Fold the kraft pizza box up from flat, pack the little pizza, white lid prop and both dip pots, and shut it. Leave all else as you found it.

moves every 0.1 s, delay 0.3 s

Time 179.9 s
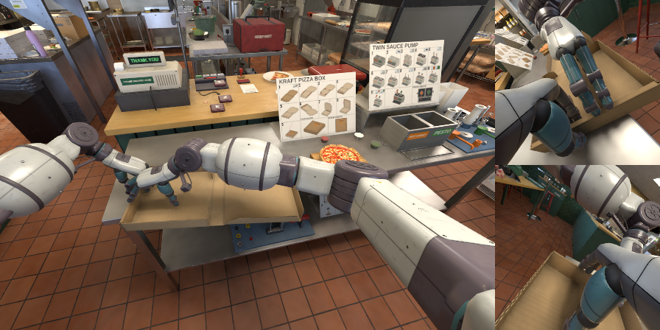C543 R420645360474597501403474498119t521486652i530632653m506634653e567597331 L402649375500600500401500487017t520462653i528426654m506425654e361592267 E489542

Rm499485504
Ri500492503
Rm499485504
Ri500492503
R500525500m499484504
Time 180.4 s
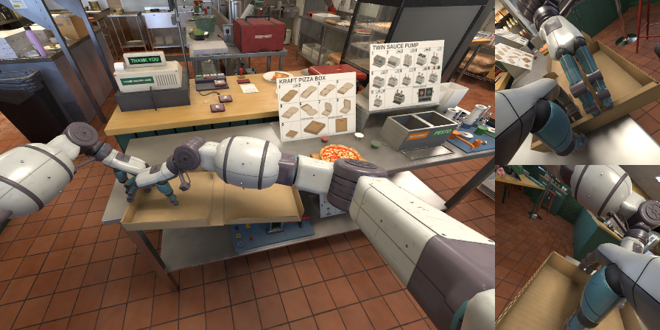C543 R420644360476597501403476498119t521486652i530631653m506632653e566596332 L402649375500600500401500487023t521464654i530420655m506421654e361592267 E489542

Ri501492503
Rm499484504
Rm499484504 L498503503
Rm499483504 L498504504
L497504505
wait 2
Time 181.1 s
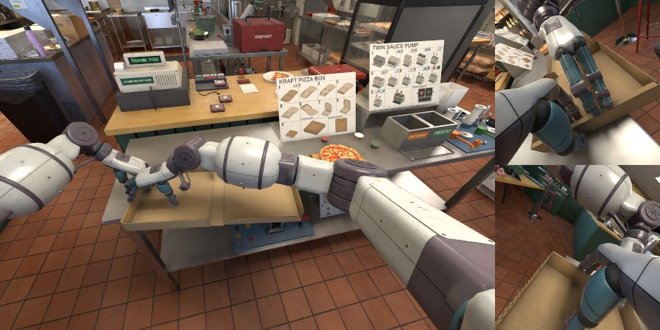C543 R420644360475597502403475498119t521486652i530630653m506632654e566596332 L402649375500600500401500487023t521464654i530420655m506421654e361592267 E489542

Rm499483503 L498503503
hold
Rm499482503
R501524500498500490500
R501521499498500493500
R502517499498500495500
R501513500498500496500e497497501 Lt500499500
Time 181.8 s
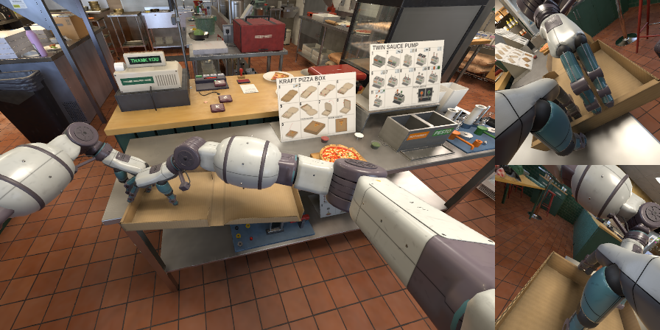C543 R420644360475597502403475498119t521486652i530629654m506631654e566596332 L401650376500600500401500487023t521464654i530420655m506421654e361592268 E489542

R501509500498500498500 Lt500502500i500498500m500497500
R502505500498500500500i501496501 Lt500499500i500501500m500500501
R502502500499500501500m500487501 Lt500503500i500497500m500497500
R502499500499500503500i501500500m501490501 Lt501500500i500499500m500499500
R501491500499500502500i500503499m501494500 Lt501503500i500497500m500497500
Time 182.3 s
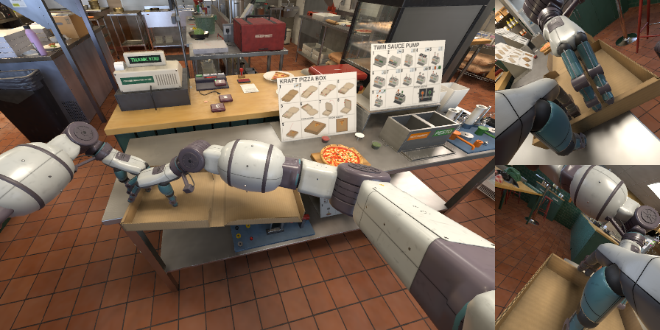C543 R420644359469595500405469498119t521486652i530625655m505626656e569599329 L401650376500600500401500487024t521464654i530420655m506420654e362592267 E489542

R501482500499500501500i499505498m501499499 Lt500506500i500495500m500495500
R507469499500501500500i499505498m500507498
R520462498500504500500m500512498e524479506 L500502499
R538462496500510500500i500502500m500511499 Lm500500499
R552468493500517501500m500507499 Lm500501500
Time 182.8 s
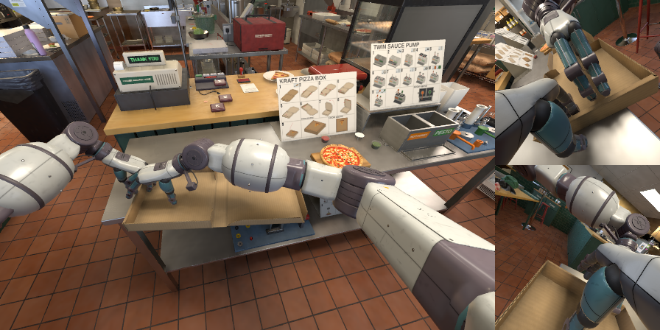C543 R421638359464593500407464499116t521486652i530627654m506617656e571600328 L401650376500600500401500487033t521469654i530415655m506414655e362592267 E489542

R562480488500521501500
R565487486500523502500
R565494485500523502500
R565499484500523501500
R566502483501523501500
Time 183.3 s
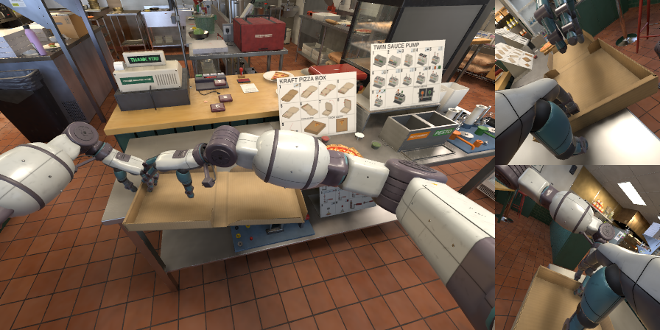C543 R440623356464593508409463518119t521486652i530630653m506630654e594593326 L402650376500600500401500487037t521471654i530413655m506413655e362592267 E489542

R566504483501522501500
R566509484500522501500e550509451
R565514486500522501500e547504450
R559524489500520500500
R550535494500517500500
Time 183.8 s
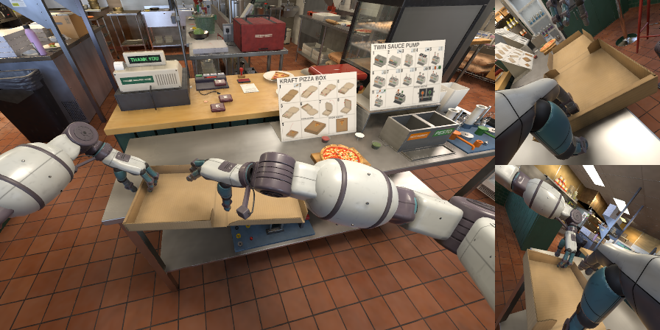C543 R473621349467592522424460551119t521486652i530630653m506630654e623602303 L402650376500600500401500487037t521471654i530413655m506413655e362592267 E489542

R535542501500511499500
R518543506500505499500
R506532509
R501518509
R500505509
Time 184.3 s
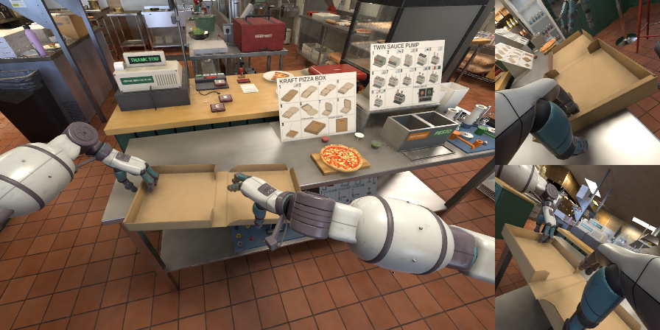C543 R501635345474591532444459572119t521486652i530630653m506630654e641604281 L401650376500600500401500487037t521471654i530413655m506413655e362592267 E489542

R499502508e498498505
R501502510e498497505
R503501515e500496505
R505501518e500495505
R505500519e500495506
